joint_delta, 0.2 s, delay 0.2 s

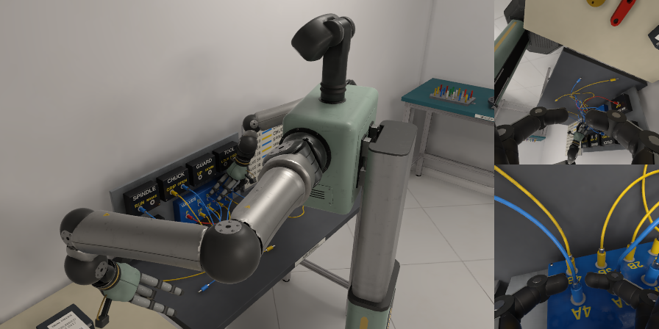R joints 49 60 -70 104 -59 -27 49, 519 -301 107, 28 9 -95, 30 94 18, 16, tips 0 -18 129, 23 102 129, 0 16 131, -23 101 131. L joints 61 100 -64 98 -84 38 -84, 347 496 329, 5 -56 -83, 99 10 -1, 17, tips 0 18 129, 23 -103 129, 0 -16 131, -23 -103 129. Torso joints 871. Base. Camera -224 1082 1077, 38 -79 -47, -90 -43 -2

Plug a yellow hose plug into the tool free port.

R509522510555466497545501t500499501i500500500m500500500r500502498 L448523518567578497566500t500500500i500501500m500500500r500500500 B500500500
